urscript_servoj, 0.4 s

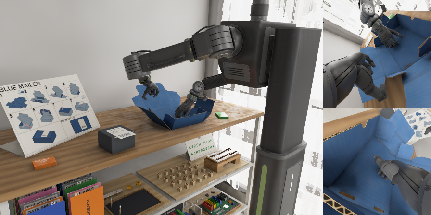R joints 51 33 -81 82 73 -46 -37, 493 -81 3, 5 -14 -99, 18 97 -13, 0, tips 54 80 67, 19 68 88, 4 69 91, -11 66 89, -26 58 77. L joints 67 40 -81 83 93 -46 -55, 577 116 138, 25 2 -97, -10 100 0, 34, tips 13 -6 94, 13 -69 92, 5 -37 63, -8 -34 56, -18 -33 50. Torso joints 797. Base. Camera -535 965 487, 74 -62 -27, -64 -77 2
servoj([0.8901, 0.5733, -1.4116, 1.4348, 1.2816, -0.8048, -0.6507]) # right
rq_move(255) # right
set_thumb([0.054, 0.080, 0.067]) # right
set_index([0.019, 0.068, 0.088]) # right
set_middle([0.004, 0.069, 0.091]) # right
set_ring([-0.011, 0.066, 0.089]) # right
set_little([-0.026, 0.058, 0.077]) # right
servoj([1.1625, 0.6974, -1.4089, 1.4556, 1.6176, -0.8083, -0.9653]) # left
rq_move(148) # left
set_thumb([0.013, -0.006, 0.094]) # left
set_index([0.013, -0.069, 0.092]) # left
set_middle([0.005, -0.037, 0.063]) # left
set_ring([-0.008, -0.034, 0.056]) # left
set_little([-0.018, -0.033, 0.050]) # left
set_torso([0.797])
set_base([0.000, 0.000, 0.0000])

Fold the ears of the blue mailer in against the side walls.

servoj([0.8875, 0.5645, -1.4148, 1.4148, 1.2867, -0.8079, -0.6615]) # right
set_index([0.020, 0.068, 0.088]) # right
set_middle([0.004, 0.072, 0.094]) # right
servoj([1.1408, 0.6394, -1.4164, 1.4045, 1.5919, -0.7793, -0.9884]) # left
rq_move(170) # left
set_thumb([0.013, -0.013, 0.090]) # left
set_index([0.014, -0.064, 0.091]) # left
set_middle([0.005, -0.036, 0.062]) # left
set_ring([-0.008, -0.034, 0.054]) # left
set_base([0.000, 0.000, -0.0001])
